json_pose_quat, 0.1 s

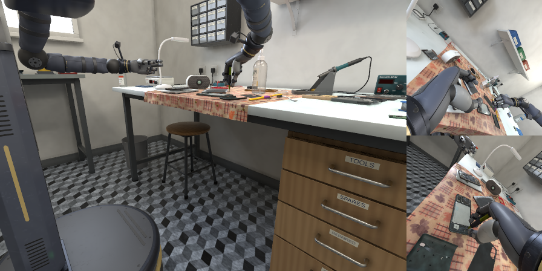R 601 -138 816, 2 17 -98, 16 97 17, 10, tips 15 35 124, 25 62 126, 6 59 124, -10 43 56, -22 42 51. L 470 230 905, 29 -96 0, -96 -29 0, 35, tips 15 -22 124, 24 -72 125, 6 -72 125, -10 -40 66, -22 -39 59. Base. Camera -69 -724 856, 63 72 -29, 75 -66 0
{"right": {"position": [0.601, -0.138, 0.816], "rotation": [0.003, 0.081, 0.993, 0.087], "gripper": 0.010, "thumb": [0.015, 0.035, 0.124], "index": [0.025, 0.062, 0.126], "middle": [0.006, 0.059, 0.124], "ring": [-0.010, 0.043, 0.056], "little": [-0.022, 0.042, 0.051]}, "left": {"position": [0.470, 0.230, 0.905], "rotation": [0.421, 0.567, -0.422, 0.569], "gripper": 0.035, "thumb": [0.015, -0.022, 0.124], "index": [0.024, -0.072, 0.125], "middle": [0.006, -0.072, 0.125], "ring": [-0.010, -0.040, 0.066], "little": [-0.022, -0.039, 0.059]}, "base": [0.000, 0.000, 0.000]}

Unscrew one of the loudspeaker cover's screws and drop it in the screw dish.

{"right": {"position": [0.599, -0.138, 0.808], "rotation": [-0.002, 0.080, 0.993, 0.084], "gripper": 0.023, "thumb": [0.015, 0.029, 0.124], "index": [0.024, 0.065, 0.126], "middle": [0.007, 0.069, 0.125], "ring": [-0.010, 0.041, 0.062], "little": [-0.022, 0.041, 0.055]}, "left": {"position": [0.471, 0.230, 0.904], "rotation": [0.421, 0.567, -0.422, 0.568], "thumb": [0.016, -0.022, 0.124], "index": [0.024, -0.071, 0.125], "little": [-0.021, -0.039, 0.059]}}
